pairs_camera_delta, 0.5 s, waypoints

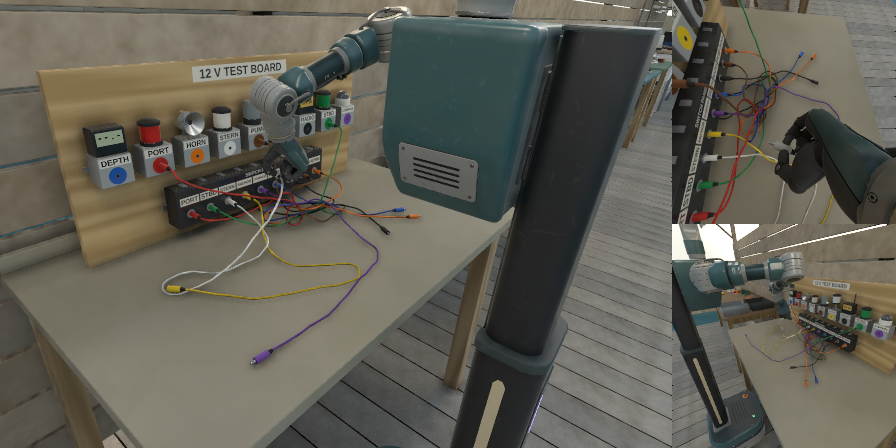R -140 -105 1000, -52 66 55, 81 16 57, 0, tips 17 37 106, 18 58 108, 7 45 63, -11 43 56, -22 42 51. Base. Camera 557, 5 -89 -46

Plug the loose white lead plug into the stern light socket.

position x=-71 y=-54 z=+45 rotation rx=-5.1 ry=-22.3 rz=-4.6 grip=+1 thumb thumb_x=+5 thumb_y=+28 thumb_z=-22 index index_x=+7 index_y=-29 index_z=-24 middle middle_x=+0 middle_y=+0 middle_z=+0 ring ring_x=+0 ring_y=+0 ring_z=+0 little little_x=+0 little_y=+0 little_z=+1 | base forward=+0 left=+0 turn_left=+0.0
